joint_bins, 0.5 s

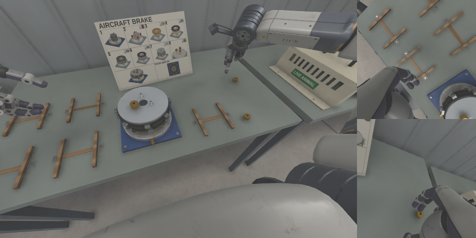R joints 123 62 -124 101 -112 72 -105, 593 -402 132, 0 0 -100, 83 -55 0, 51, tips 15 14 125, 24 80 126, 7 80 126, -10 40 66, -21 39 60. L joints 114 64 -86 109 -62 101 -39, 445 226 253, -1 -76 -64, 0 -64 76, 70, tips 15 -4 124, 24 -89 125, 6 -89 125, -10 -40 66, -21 -39 60. Torso joints 592. Base. Head -17 53. Camera 121 -22 475, 58 -18 -80, -30 -95 0

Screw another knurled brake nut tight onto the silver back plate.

92 146 138 77 145 67 37 135 128 128 128 128 128 128 128 128 128 128 128 128 128 128 128 128 128 128 128 128 128 128 185 128 128 128 128 128 128 128 128 128 128 128 128 128 128 128 128 128 128 128 128 128
